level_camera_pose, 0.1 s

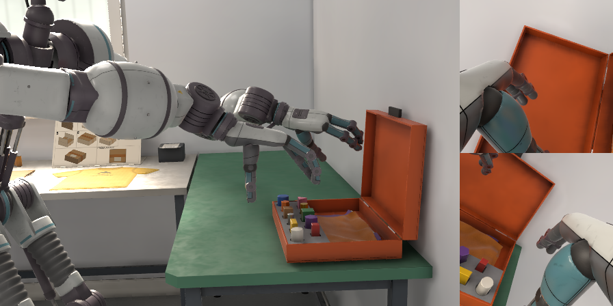R 103 268 1053, 30 95 -1, 95 -30 -5, 119, tips 21 -14 152, 30 128 154, 5 130 155. L 281 242 1312, 67 70 23, -63 39 67, 100, tips 21 2 153, 30 -118 155, 5 -118 154. Camera 461, -1 18 98, 100 4 0
R526567513530595499595470495119t500500500i500500500m500500500 L570561578567570523437539567100t500500500i500500500m500500500

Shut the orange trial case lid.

R520566510531595497595469493119i500501500 L571556576576561523446538575101t500501500
